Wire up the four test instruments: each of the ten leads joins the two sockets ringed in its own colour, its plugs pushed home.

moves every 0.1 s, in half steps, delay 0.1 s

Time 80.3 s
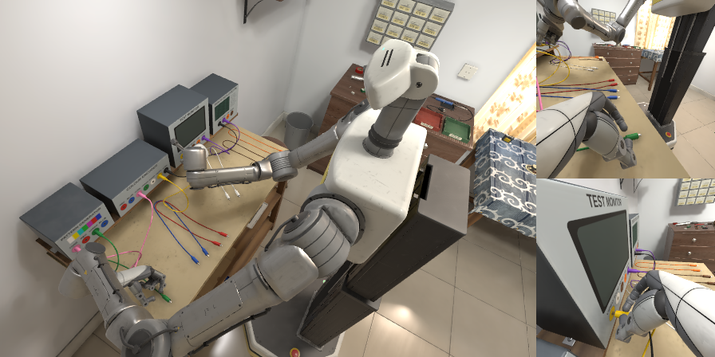C550 R443716451445580525551508586000t518540622i519561624m507548569r489546561e540695431 L441740320552578465445498416006t517465622i518433624m507453580r489457571e466669274

R496498504t502522490i505479487m500500499 L518514504500498500500
R493498507t502526487i505475484r500500499 L521522507500496500500
R490498507t503530484i506472480 L517526505
R489498509t504534480i507469476 L510524504499498501500
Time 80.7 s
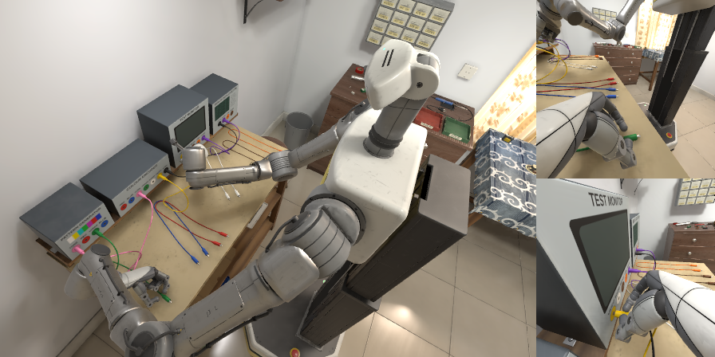C550 R442716451445580525551508586000t518540623i519561624m507548568r489546561e539694431 L444743321553578465447498415006t517465622i518433624m507453580r489457571e467671274

R487500507t505537477i508467472 L506516503
R487500507t505539475i508465470r500501500 L504510501
R496498504t505538475 L501506501
R503494503t505537475
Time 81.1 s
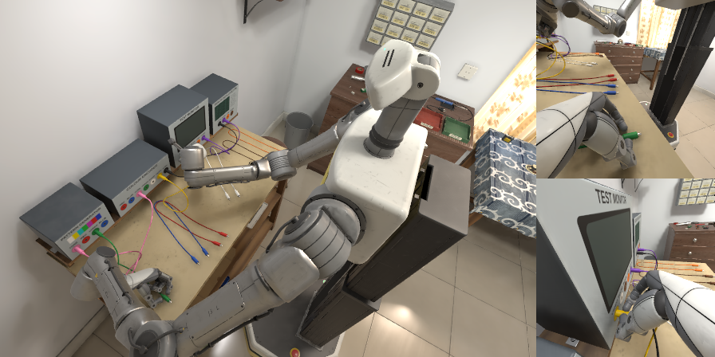C550 R440717452446580525551508586000t518542622i519562624m507548568r489547560e538694431 L446747321552578465447498415006t517465622i518433624m507453580r489457571e468673275

R503494503t505537476i509464470
Rt505537476
Rt505537475
Rt505537475
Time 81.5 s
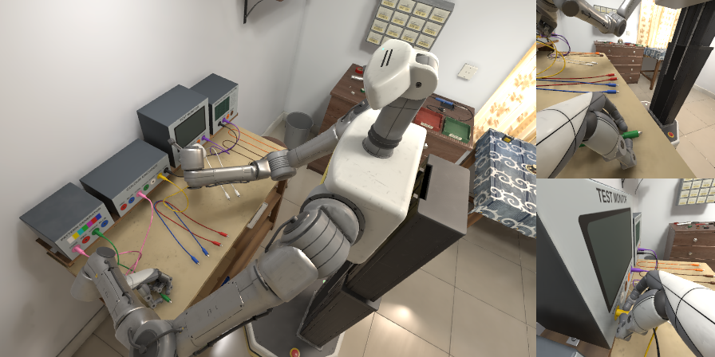C550 R441717451445580525551508586000t518542623i519562624m507548568r489547560e538694431 L445747321552578465447498415006t517465622i518433624m507453580r489457571e468673275

R503494503500500500500t503526486i506473483 L503498500t500498500i500502500
R504494501t500507497i501493497 L506498500t501495500i501505500
Rt500499500i500501500 L507500498
R506496500 Lt501495500i501505500
Ri500502500 Lt500499499i500501499
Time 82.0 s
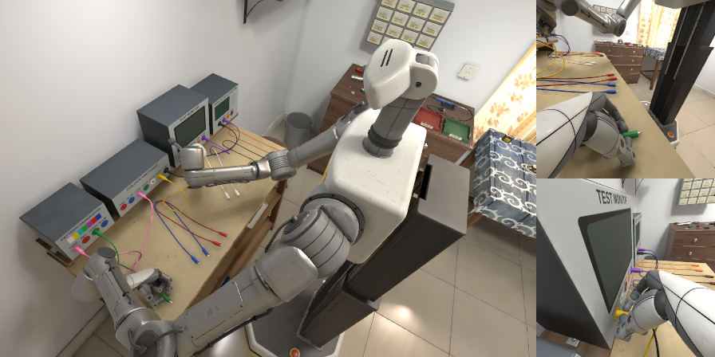C550 R441716452445580525551508586000t518540623i519562624m507548568r489547560e538694431 L446748321552578465447498415001t518462622i519437624m507453580r489457571e468673274

Rt500499500i500502500 L503498500t500495498i500505497m500500498r500500499
R503496500t499496500i499504500 L503496500t501491496i501510495m500500496r500500497
R506488500t499492499i500504500m500499504r500498504 L501486501t501489496i502511495
R517476497499496501500t499494499m500498507r500497507 L500470506500492500500t501489496m500500497r500500497
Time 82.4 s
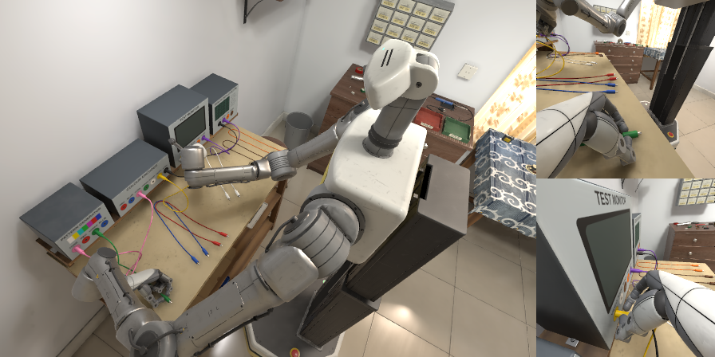C550 R441716451446580525551508586001t518539623i519565624m507548568r489547560e539694431 L446747321552578465447498415000t518461622i519438623m507453578r489457570e468673274

R541458495499486501500t500498500i500501500m500498508r500497507e529514525 L496442518500470503500t501489496m500500497r500500497
R566450497497474500500i500499500m499500507r500499506e555526541 L491422533497446506500t501489496m500500497r500500497
R585458509494462500500t500501500m499501505e583534557 L490416548495426511500t501489496m500500497r500499497
R594476523490450499500m500500502r500500503e606536571 L489428558490414513500t501489496m500500497r500499497
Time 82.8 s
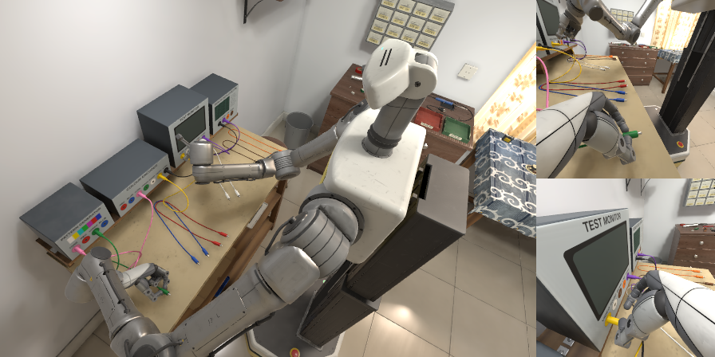C550 R450708450442580516539510591006t517534623i519567624m507546578r489544569e550699439 L444735327557579479472495404000t518460622i520439623m507453574r489457565e472667262

R601490539484436496500m500500502e631528589 L487440563489410512500t501489496m500500497r500499497
R604498550481426493500e647512601 L487452565488410510500t501489496m500500497r500499497
R603504557481418491500e648488611 L489460561487414507500t501490496m500499497
R599508559481414488500e643462617 L491468558490420504500t501490496r500499498
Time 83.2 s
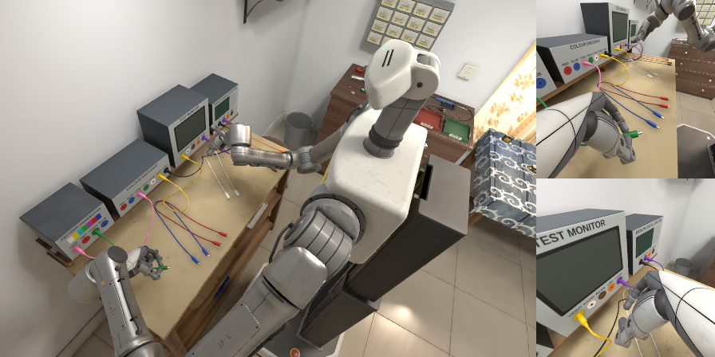C550 R471706457446582480494520598006t517534622i519567624m507546580r489544571e580702459 L441724341555583507534485407000t518460622i520439623m507453570r489455562e479661249

R595512560483412486500e630436619 L494474555493426504500t501490496r500498499
R589514560486410486500e612416615 L496476554494428503500t501489496
R586516563491408489500e592406604 L497478555497424503500t501489496e541572520
R584516563496408493500e570404589 L496480560502418504500t501489496e555608544
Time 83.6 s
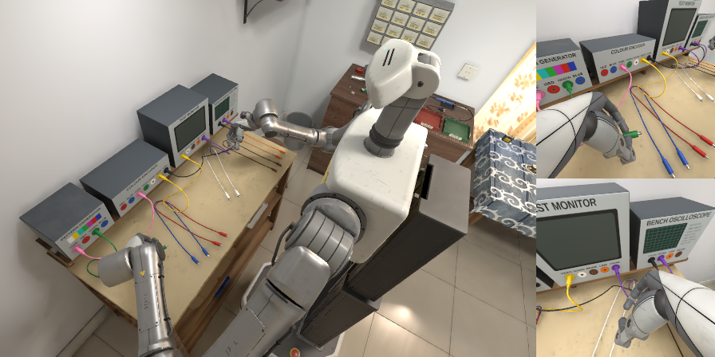C550 R491709467480582446440533573006t517534622i519567624m507546580r489544571e604687482 L439719352544585528576481438000t518460622i520439623m507452568r489453560e485668248

R582518565497410500500e553412570 L496480565504410507500t501490496e564632578
R579518562497412506500e537426551 L496482571506406511500t501490496
R578522560497416511500e522442538 L496484576507404515500t501489496
R575524560493418516500e509460525 L496488579507404518500t501489496
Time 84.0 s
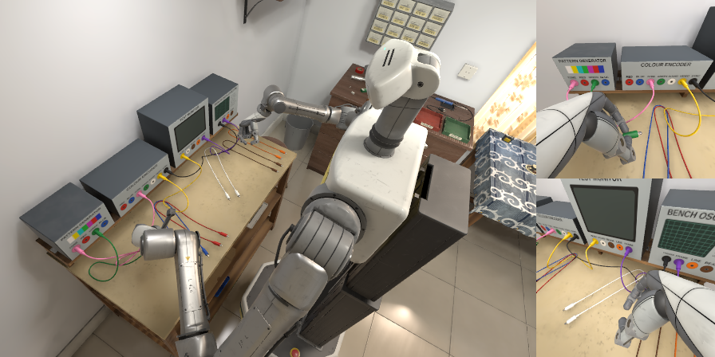C550 R510713479516582444408533521006t517534622i519567624m507546580r489544571e614671493 L436715367514585550599486496000t518460622i520439623m507452568r489453560e498695269

R576528562488420519500e492476517 L495490586505404521500
R576530562485420519500e476486513 L494492591501408523500
R579536565482420519500 L491496594498412523500
R578542566479420516500 L487500592495420520500
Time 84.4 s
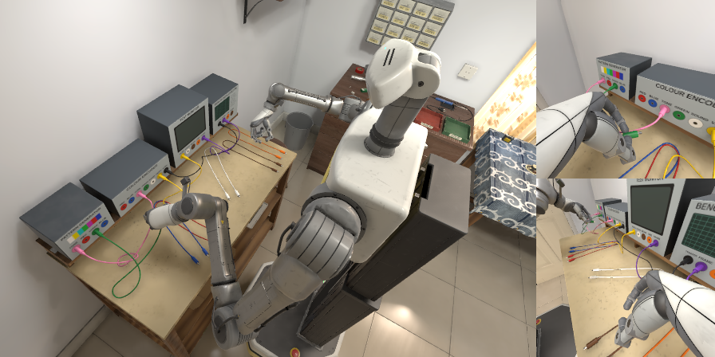C550 R527720493535581453409519464006t517534622i519567624m507546580r489544571e611667496 L432713384468583546581499558000t518460622i520439623m507452568r489453560e506709309

R578550563478422512500 L481506587495430514500e490476678
R572556558480428506500e410484516 L472508576495444509500e478460648
R561564547487440502500e407474519 L465512560496468504500
R546562539494456500500e415480510 L466512542
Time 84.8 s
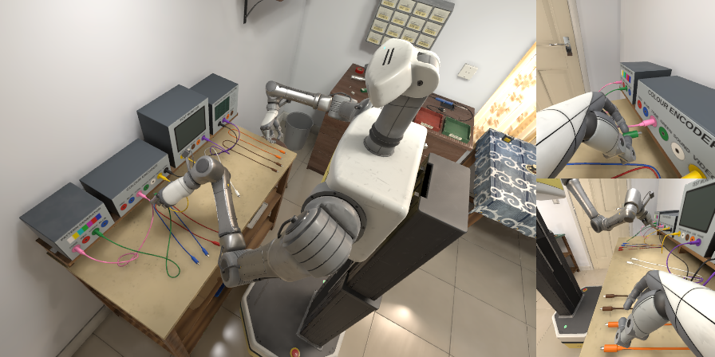C550 R543731506550578464439503421006t517534622i519567624m507546580r489544571e595665499 L426715401444580523546507588000t518460622i520439623m507452568r489453560e503702340

R526540519499476499500e442496500 L478508520
R510516507e467502497 L489502506
R503504497 Lt501492497i501507497
Lt501495498i500504499m500499499
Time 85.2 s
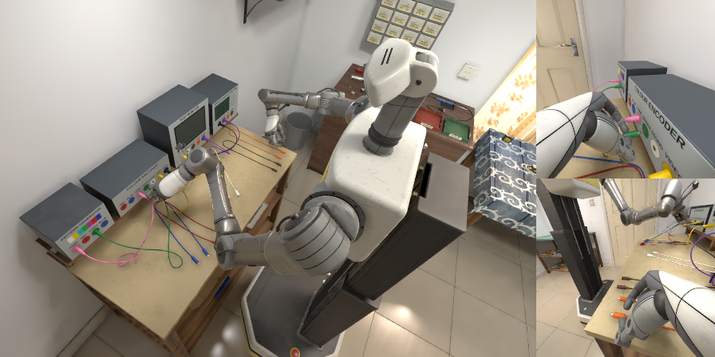C550 R548739511555578470451501413006t517534622i519567624m507546580r489544571e589664499 L421717405444580521545508589000t518460622i520439623m507452568r489453560e501700343

L501498499t501496498i500503499
Lm500500501r500501500
hold
Lr500501501
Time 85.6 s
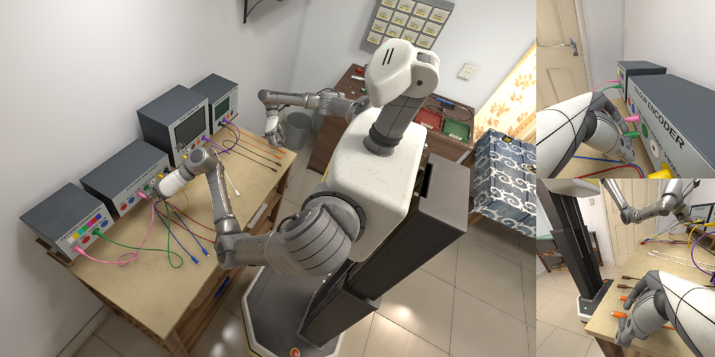C550 R548739511556578471451502413006t517534622i519567624m507546580r489544571e589664499 L421717405444580521545508589000t518460622i519438624m507451568r489453560e501700343

R501496496 L500498494
R500496494
L500498494
hold
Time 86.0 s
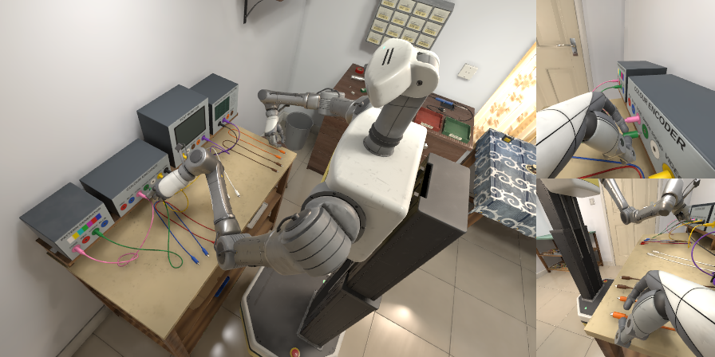C550 R547739510556578471452502413006t517534622i519567624m507546580r489544571e589664499 L421717405444580521545508589000t518460622i519438624m507451569r489454561e501700342

hold
hold
L497498500501498501500
L493498502503498503500
L490498502
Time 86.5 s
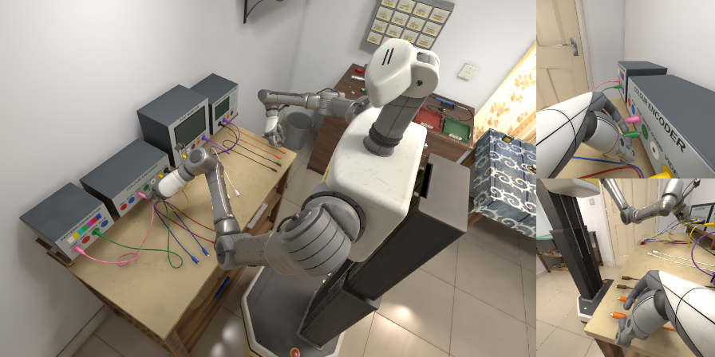C550 R547739510556578471452502413006t517534622i519567624m507546580r489544571e589664499 L420717405443579522544508589000t518460622i519438624m507451569r489454561e500700343

L490498502
L493496502
L496498502
Li501506497
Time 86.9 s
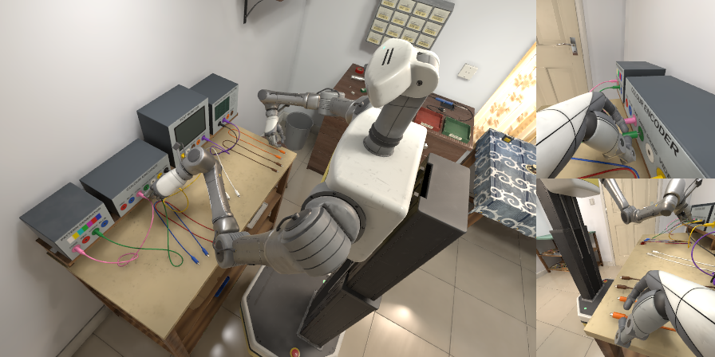C550 R547739510556578471452502413006t517534622i519567624m507546580r489544571e589664499 L419717406443579522544507589000t518460622i519438624m507451569r489454561e499699344

Lt500496499i501505498m500500499
Lt500496499
Lt500496499
Lt500494498i500506497m500500501
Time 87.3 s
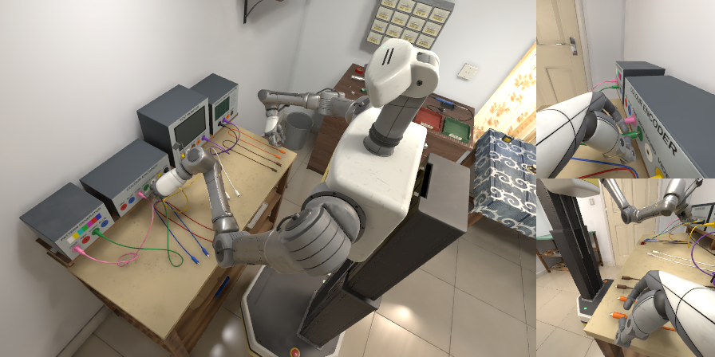C550 R547739510556578471452502413006t517534622i519567624m507546580r489544571e589664499 L419717406443579522544507589000t518460622i519438623m507451568r489454561e499699344

R501500493 L499498499t501488495i502511494m500500502r500500501
R503506489 L497498500t502482492i503516490m500500501
R505514483 L493498502t502480491i504518489r500500499
R505520477500498500500 L490498504t502477489i503522486m500500499
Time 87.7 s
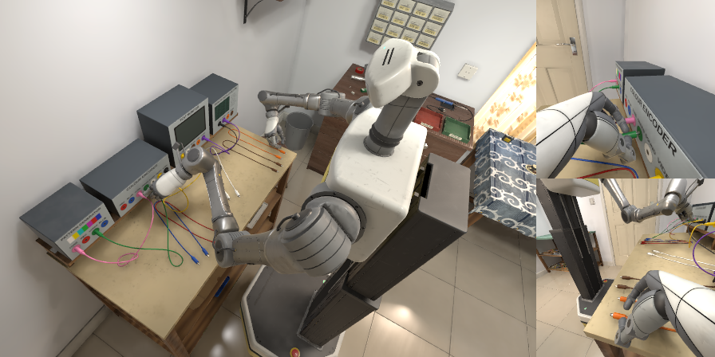C550 R548741508556578471452502413006t517534622i519567624m507546580r489544571e590665499 L418717406443579522544507589000t518459622i521438624m507451569r489454562e499699344

R504524482 L489498506t503473486i504526482
R504524487 L490498504t504469483i506528480m500500499
R503516491 L487498505t504466480i507531476r500499500
R500510494 L487498505t505463476i508533472
